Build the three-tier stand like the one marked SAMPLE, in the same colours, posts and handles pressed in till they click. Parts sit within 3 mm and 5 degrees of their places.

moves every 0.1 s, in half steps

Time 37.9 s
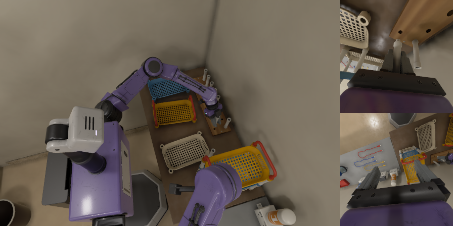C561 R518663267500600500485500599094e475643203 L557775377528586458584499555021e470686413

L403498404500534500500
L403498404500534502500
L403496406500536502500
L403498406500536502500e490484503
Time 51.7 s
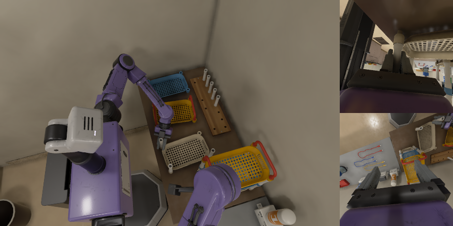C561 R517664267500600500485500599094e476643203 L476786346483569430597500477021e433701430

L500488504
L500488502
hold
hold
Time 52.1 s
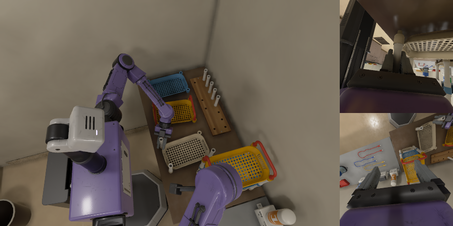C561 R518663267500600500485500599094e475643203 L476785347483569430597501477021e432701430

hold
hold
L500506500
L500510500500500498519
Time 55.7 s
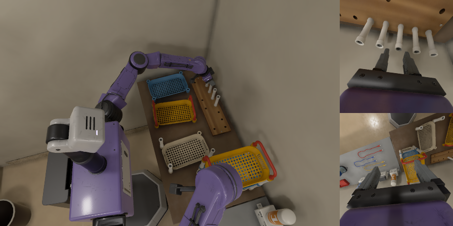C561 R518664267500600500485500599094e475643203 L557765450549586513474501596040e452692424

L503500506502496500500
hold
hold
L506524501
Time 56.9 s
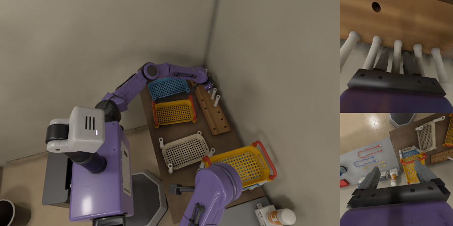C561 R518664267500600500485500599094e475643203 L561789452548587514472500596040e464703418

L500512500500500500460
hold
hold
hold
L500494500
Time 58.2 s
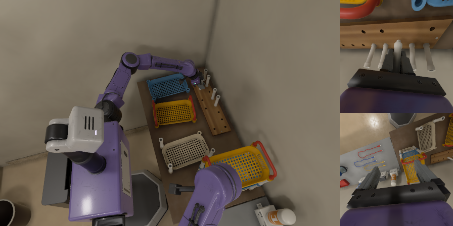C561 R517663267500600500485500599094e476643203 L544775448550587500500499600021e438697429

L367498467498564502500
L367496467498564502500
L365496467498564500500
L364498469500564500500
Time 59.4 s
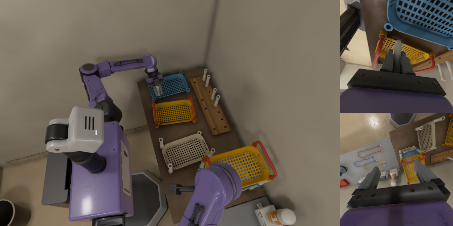C561 R518663267500600500485500599094e476643203 L471774432519587454592500538021e387707420

L445498490498526500500
hold
hold
hold
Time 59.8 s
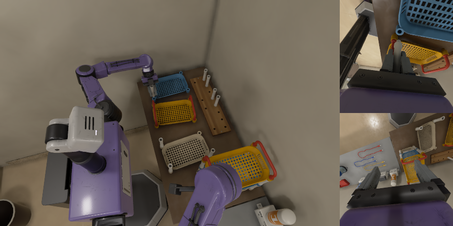C561 R518663267500600500485500599094e476643203 L464773431514586452596500528021e384707418

hold
L498520502502500502500
L498538504
L499546506
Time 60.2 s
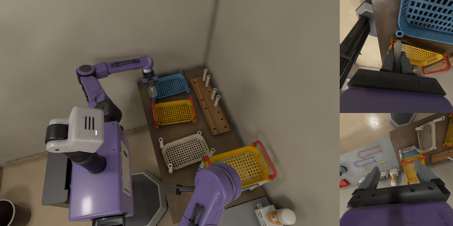C561 R518663267500600500485500599094e476643203 L464776431513587452596500528021e385707419

L498542504
L500536502
L500534500
L500534498
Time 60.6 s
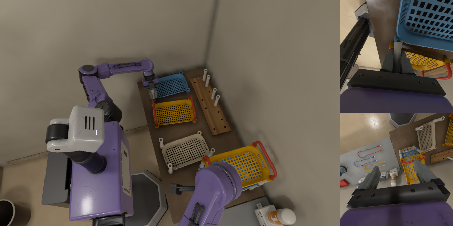C561 R518663268500600500485500599094e476643203 L464784432513587452596501528021e387708420

L500532496
L500526496
hold
hold
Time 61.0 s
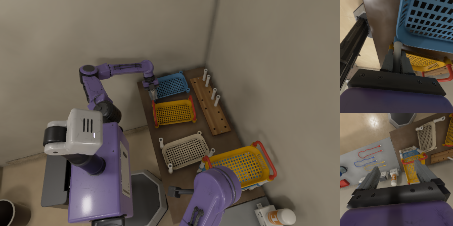C561 R517664266500600501485499599094e476642203 L464785431514587453596499528021e388708420

L496520502
L496506504
L494490505
L496486504
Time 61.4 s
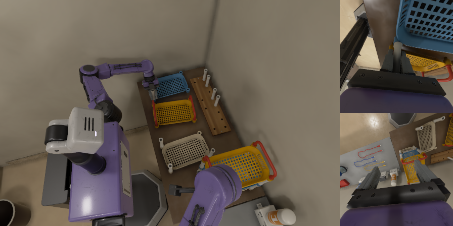C561 R518664267500600500485500599094e476643203 L464785431514587452596500528021e387708420

hold
hold
hold
hold
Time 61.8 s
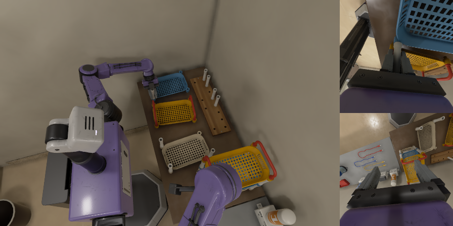C561 R518663267500600500485500599094e475643203 L463783432513587452596501528021e387708420

hold
L500510502
L500516500500500500519
hold
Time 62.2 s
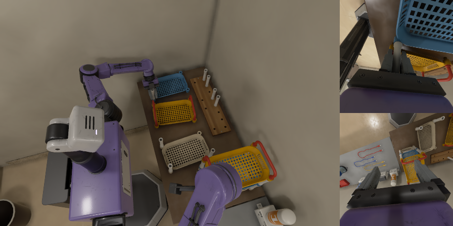C561 R518663268500600500485500599094e476643203 L464785432513587452596501528038e387708420

L500506498
hold
L500496500
L500474500
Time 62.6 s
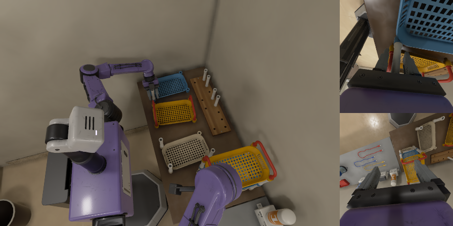C561 R518663268500600500485500599094e476643203 L464785432513587452596501528040e387708420

L500444500
L502412500
L506390499500496500500
L521382504500488498500
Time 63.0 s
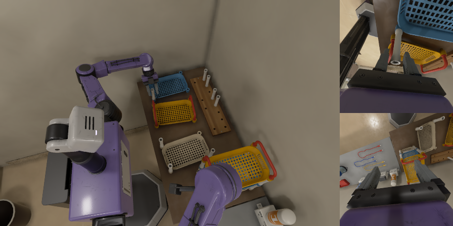C561 R518663267500600500485500599094e476643203 L464769432514587453596500529040e385706419

L542386511500476498500
L571408520498462496500
L596432527498448496500
L611464534495438494500
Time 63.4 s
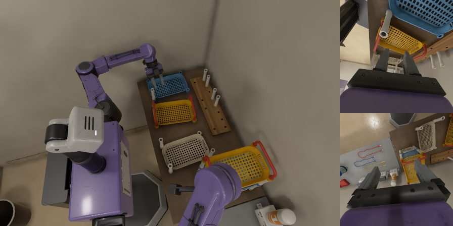C561 R518663267500600500485500599094e476643203 L477754436527586457586499552040e387703420

L617486537497434494500
L617502539497434492500
L617512539499434492500
L615518541499432492500
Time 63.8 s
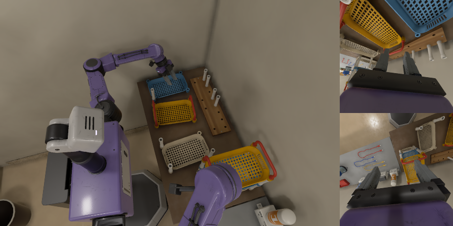C561 R518663267500600500485500599094e476643203 L497754442544584470559498581040e395702425

L615520541499432492500
L615520541499432492500
L615520541499432492500
L613522541499432494500
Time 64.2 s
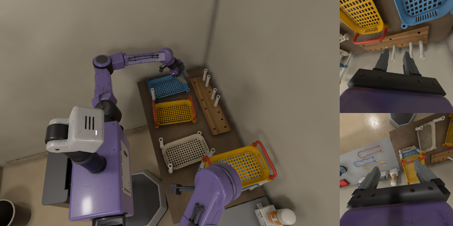C561 R518663268500600500485500599094e476643203 L518758450556582490521497598040e406701428

L612522544499432494500
L611520542499432492500
L609520542499432492500
L605522542501434494500
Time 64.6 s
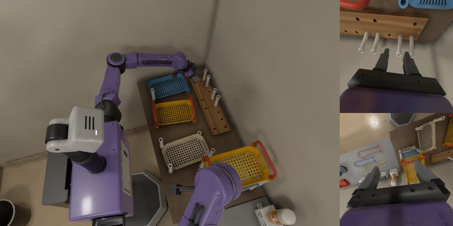C561 R518663268500600500485500599094e476643203 L537762457558581512480499598040e423699430

L601520541501436494500
L586516534501446494500
L567512525501458494500
L538506516502474496500
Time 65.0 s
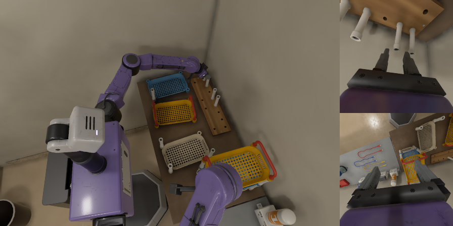C561 R518664267500600500485500599094e475643203 L552765463554579530452500588040e442698428

hold
L502500504
hold
hold
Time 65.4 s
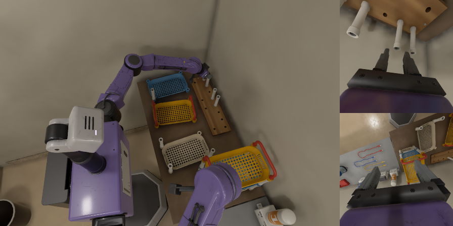C561 R517663268500600500485500599094e476643203 L553765463553578532449500586040e445698427

hold
hold
L504524504500500502500
L511548509
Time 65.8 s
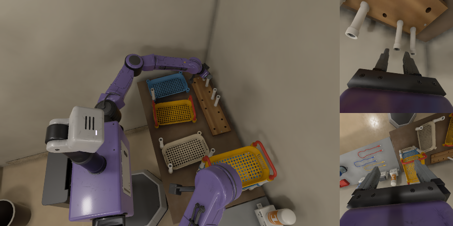C561 R518663267500600500485500599094e476643203 L553767464553579532449500586040e445699427

L517578512498500502500
L524592513
L521594512e551546472
L513584509500498500500
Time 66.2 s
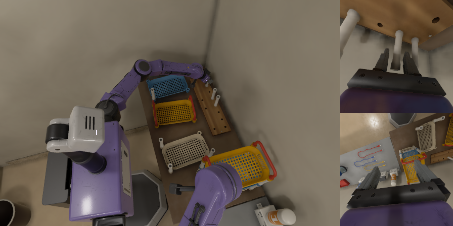C561 R518664268500600500485500599094e475643203 L557782466552579531449500586040e455704423

L504568504
L500550500
L500528500
L500512500500500500460
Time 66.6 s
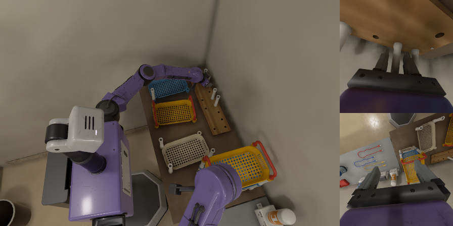C561 R518663267500600500485500599094e476642203 L557791466552579532448500585040e459710420

hold
hold
hold
L500496500
L500472500
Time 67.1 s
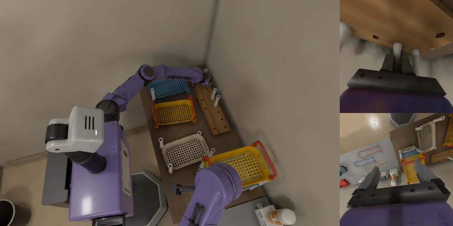C561 R518664267500600500485500599094e476642203 L557790466552579532448500585021e459710420

L494444501500498500500
L470424497500488500500
L437426495500474500500e424454541
L404446491500460500500e404466541
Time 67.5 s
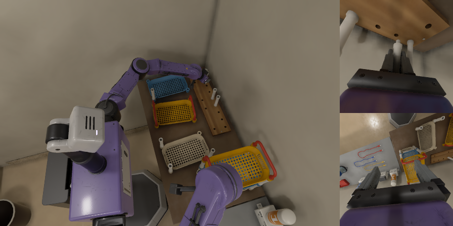C561 R518664267500600500485500599094e476642203 L551779466549579536440500580021e452703424

L382470489500452500500
L370486489500446500500
L366494489500444500500
L364494489500442502500
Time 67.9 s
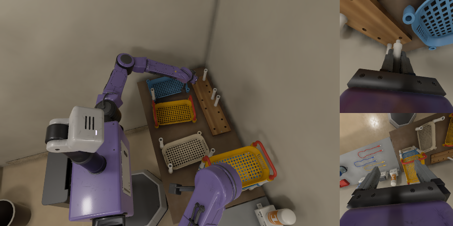C561 R518663268500600500485500599094e475643203 L528776464535579550418500557021e434700430

L364494489502442502500
L362496493500442502500
L361496500500442502500
L360498510500442502500
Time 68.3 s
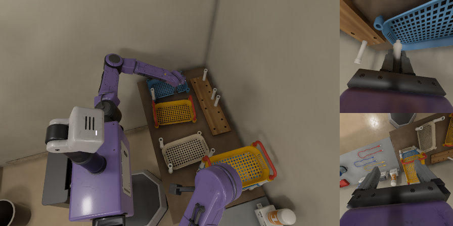C561 R518664267500600500485500599094e475643203 L504775463516579559403500526021e419701430

L361498518500442502500
L362500526500442502500e432502490
L363500532500442502500
L363500534500442502500
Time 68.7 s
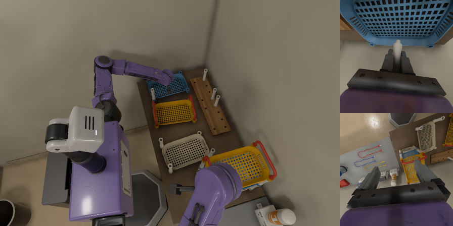C561 R518663267500600500485500599094e476642203 L480774467495579561400500492021e406702428

L365500535500444502500
L367500535500444502500
L373500533500446502500
L390500527500454502500
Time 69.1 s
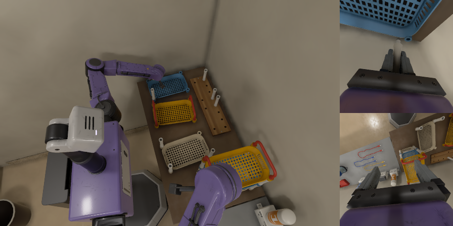C561 R518663268500600500485500599094e476642203 L458774473475579556409500460021e396702425

L416500520500464502500
L449498512500478500500
hold
hold
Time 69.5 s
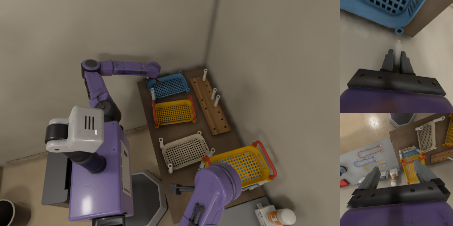C561 R518663268500600500485500599094e476642203 L449774475468579552414499448021e391702423

L500500500
hold
L500504500
L500520502
L500538502502500500500
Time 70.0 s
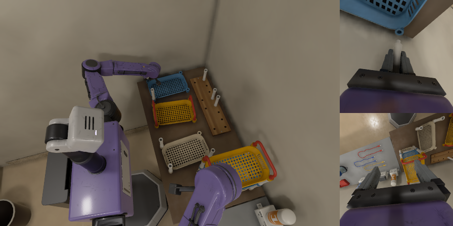C561 R518663267500600500485500599094e476642203 L449776475468579552415499448021e392702423

L498544502
L500542502
L500536502
L500534500
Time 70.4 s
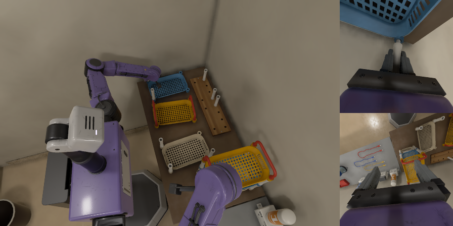C561 R518663268500600500485500599094e476642203 L449784476468579553415500448021e395702425

L498534500
L496532504
L496524502
L496524502
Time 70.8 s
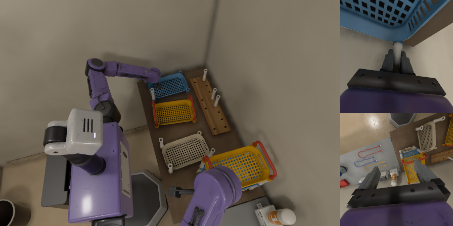C561 R517664266500600501485499599094e476642203 L449786476468578554414501448021e397702425

hold
L496520502
L498506500
L498492498
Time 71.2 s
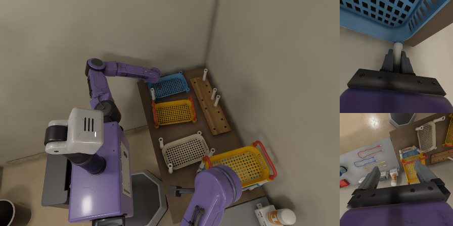C561 R518664267500600500485500599094e476643203 L449786476468578553414501448021e396702425

L500488498
hold
hold
hold
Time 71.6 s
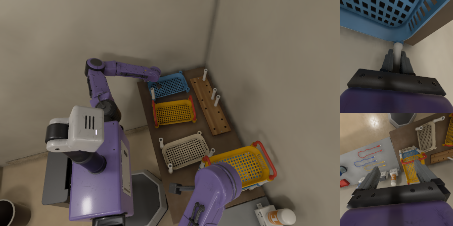C561 R518663267500600500485500599094e476642203 L449784476468578553415500448021e395702425

hold
hold
L500506502
L500510500500500500519
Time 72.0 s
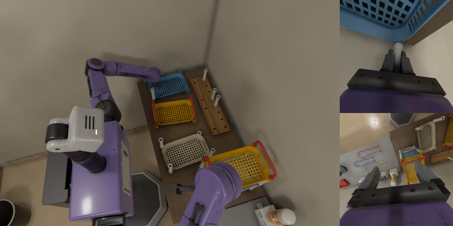C561 R518663268500600500485500599094e476642203 L449785476468578553415500448023e396702425

L500508498
L500504498
hold
L500496500
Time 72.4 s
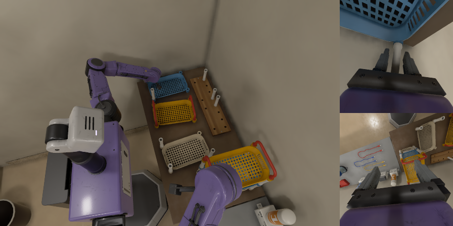C561 R518663267500600500485500599094e476642203 L449786476468578553415500448040e396702425

L500474500
L500444500
L498412500
L500390498500502500500
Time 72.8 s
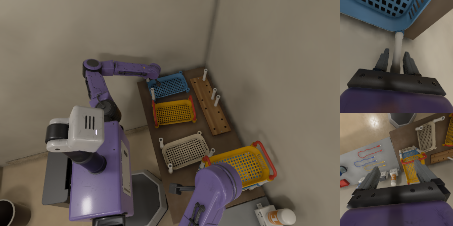C561 R518663268500600500485500599094e476642203 L449775476468579553414500448040e392702423

L504378500500506500500
L514382502502514500500
L553412504504528500500
L593448506504540502500
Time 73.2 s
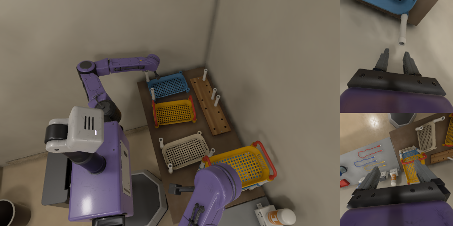C561 R517663267500600500485500599094e476642203 L454757476475578557409501458040e387702421

L625478506506548501500
L636494507506548501500
L637498505506548499500
L635498503506548497500
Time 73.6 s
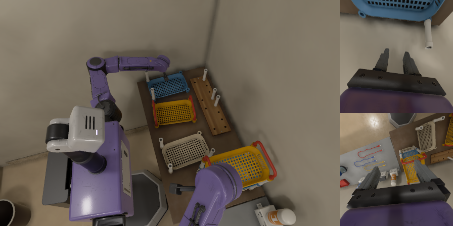C561 R518664268500600500485500599094e476642203 L477755477492576564401501486040e398702426

L635498501506548497500
L635498501506548497500
L637500501506548499500
L639502500506548499500
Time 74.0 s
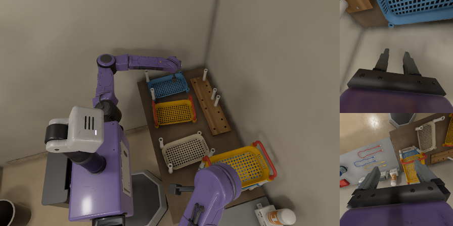C561 R518663267500600500485500599094e476642203 L501755478511574566401502515040e411700429

L639508500506550497500
L637512499506550497500
L633518499506550497500
L631524497506550497500
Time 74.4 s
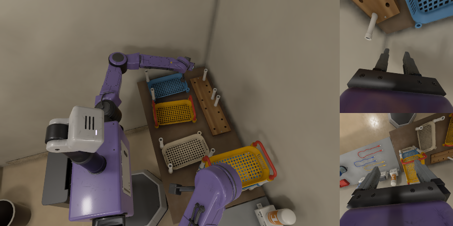C561 R518663267500600500485500599094e476642203 L522757478528572563408501540040e426699430

L629532497504548498500
L622534496504546500500e585508484
L604530496504540500500
L580524497504532498500
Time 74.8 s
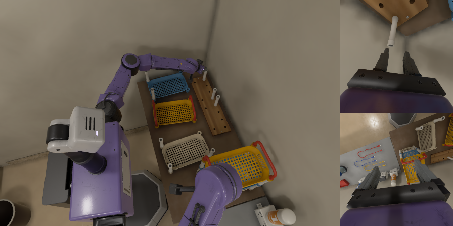C561 R518664267500600500485500599094e475643203 L546763477546571554424500565040e441699428

L548514499
L520506500502508498500
hold
hold
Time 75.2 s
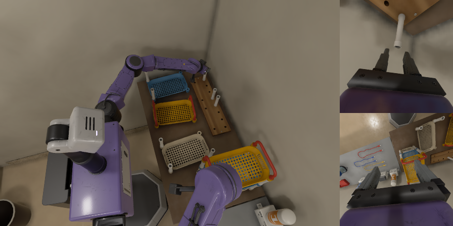C561 R518663267500600500485500599094e475643204 L550764477550569552428500569040e445700427

hold
L505526506
L509552511
L516580516
